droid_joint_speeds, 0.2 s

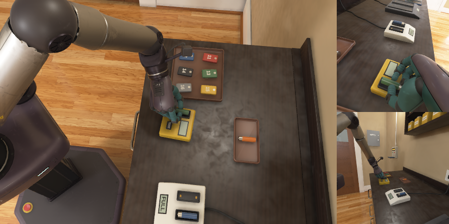R joints -80 52 14 90 122 -71 5, 220 485 35, 35 31 -88, 66 -75 0, 2, tips 18 33 106, 19 58 108, 6 44 68, -10 40 61, -21 39 55. Torso joints 729. Camera 493 221 849, -33 26 -91, 63 78 -1

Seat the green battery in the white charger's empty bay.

[0.16, -0.30, 0.02, 0.23, -0.03, 0.04, -0.16, 1.00, 0.000, 0.000, 0.000, 0.000, 0.000, 0.000, 0.000, 0.000, -0.009, 0.001, -0.001, -0.013, -0.003, 0.000, -0.007, 0.000]
